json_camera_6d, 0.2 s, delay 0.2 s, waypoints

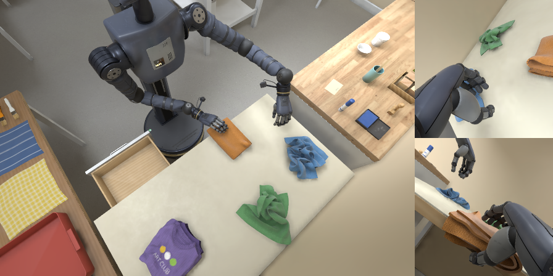R 80 -57 1142, 65 64 41, 53 1 -85, 70, tips 15 4 125, 21 89 125, 4 89 125, -13 90 121, -27 92 108. L 355 -95 1035, 0 54 84, -7 -84 54, 34, tips 15 -23 124, 21 -71 126, 4 -71 125, -13 -72 122, -28 -74 109. Base. Camera 1839, 2 -38 -92
{"right": {"position": [0.080, -0.057, 1.142], "rotation": [0.544, -0.770, 0.333, 0.532, 0.010, -0.847], "gripper": 0.070, "thumb": [0.015, 0.004, 0.125], "index": [0.021, 0.089, 0.125], "middle": [0.004, 0.089, 0.125], "ring": [-0.013, 0.090, 0.121], "little": [-0.027, 0.092, 0.108]}, "left": {"position": [0.355, -0.095, 1.035], "rotation": [-0.998, 0.057, -0.041, -0.070, -0.839, 0.540], "gripper": 0.034, "thumb": [0.015, -0.023, 0.124], "index": [0.021, -0.071, 0.126], "middle": [0.004, -0.071, 0.125], "ring": [-0.013, -0.072, 0.122], "little": [-0.028, -0.074, 0.109]}, "base": [0.000, 0.000, 0.000]}

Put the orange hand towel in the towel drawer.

{"right": {"position": [0.078, -0.061, 1.137], "rotation": [0.542, -0.772, 0.333, 0.534, 0.010, -0.846], "gripper": 0.058, "thumb": [0.015, 0.010, 0.125], "index": [0.021, 0.081, 0.125], "middle": [0.004, 0.081, 0.125], "ring": [-0.013, 0.082, 0.121], "little": [-0.027, 0.084, 0.109]}, "left": {"position": [0.355, -0.095, 1.035], "rotation": [-0.998, 0.057, -0.040, -0.070, -0.839, 0.540], "gripper": 0.033, "thumb": [0.015, -0.023, 0.124], "index": [0.021, -0.071, 0.126], "middle": [0.004, -0.071, 0.125], "ring": [-0.013, -0.071, 0.121], "little": [-0.028, -0.073, 0.109]}, "base": [0.000, 0.000, 0.000]}
